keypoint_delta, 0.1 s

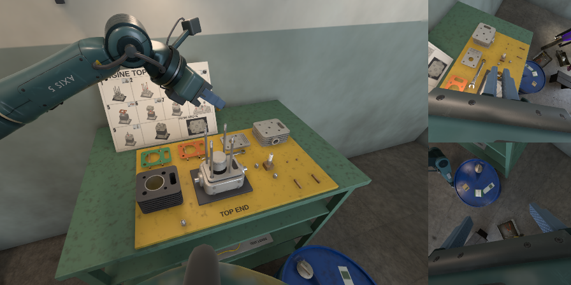R 693 327 220, -24 96 13, 46 0 89, 110. L 7 208 381, 66 67 34, 46 0 -89, 10. Base. Head -3 41. Camera 510, 0 66 75, 100 0 0

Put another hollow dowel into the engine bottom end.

R500500500 L502512467482499535485499515 B500500500 E499500
